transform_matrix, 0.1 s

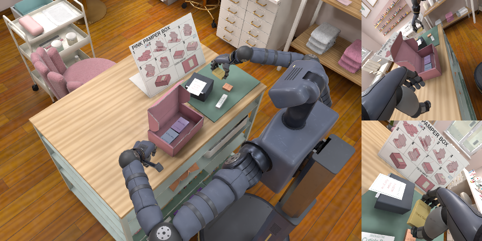R 559 -278 986, 1 0 -100, 100 1 1, 60, tips 15 10 125, 21 85 125, 4 85 125, -13 85 121, -27 82 109. L 412 334 1033, 4 -8 -100, -43 90 -9, 37, tips 15 -21 124, 21 -73 125, 4 -73 125, -12 -73 121, -27 -75 109. Base. Camera -128 748 2233, 40 -43 -81, -71 -71 3
right matrix: -0.010 1.000 0.005 0.559 1.000 0.010 -0.002 -0.278 -0.002 0.005 -1.000 0.986; gripper: 0.060; thumb: 0.015 0.010 0.125; index: 0.021 0.085 0.125; middle: 0.004 0.085 0.125; ring: -0.013 0.085 0.121; little: -0.027 0.082 0.109
left matrix: -0.902 -0.431 0.036 0.412 -0.432 0.898 -0.081 0.334 0.002 -0.088 -0.996 1.033; gripper: 0.037; thumb: 0.015 -0.021 0.124; index: 0.021 -0.073 0.125; middle: 0.004 -0.073 0.125; ring: -0.012 -0.073 0.121; little: -0.027 -0.075 0.109
base: 0.000 0.000 0.000

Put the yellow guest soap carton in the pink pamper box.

right matrix: -0.038 0.999 0.000 0.531 0.999 0.038 0.004 -0.235 0.004 0.001 -1.000 0.985; gripper: 0.045; thumb: 0.014 0.028 0.123; index: 0.021 0.077 0.125; middle: 0.004 0.078 0.124; ring: -0.013 0.082 0.121
left matrix: -0.902 -0.431 0.036 0.412 -0.433 0.898 -0.081 0.334 0.002 -0.089 -0.996 1.033; little: -0.028 -0.075 0.109
